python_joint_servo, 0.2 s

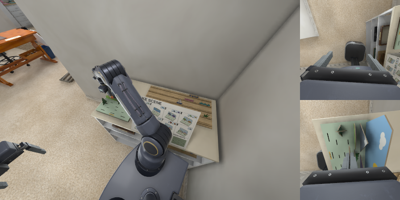R joints 0 52 -27 63 2 63 150, 590 -357 962, -1 0 -100, 21 -98 0, 2. L joints -30 16 -12 96 -16 76 23, 420 150 1153, 0 0 -100, 0 -100 0, 110. Torso joints 581. Base. Head -58 52. Camera 14 -64 1589, 33 -53 -79, -85 -53 0
right.servo_j([-0.001, 0.901, -0.477, 1.102, 0.035, 1.095, 2.625])
right.gripper.move(0.002)
left.servo_j([-0.520, 0.276, -0.206, 1.673, -0.287, 1.321, 0.407])
left.gripper.move(0.110)
torso.move(0.581)
base.move(0.000, 0.000, 0.000)
head.move(-1.010, 0.901)

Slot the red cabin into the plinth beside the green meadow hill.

right.servo_j([0.014, 0.982, -0.467, 1.058, 0.053, 1.054, 2.639])
right.gripper.move(0.000)
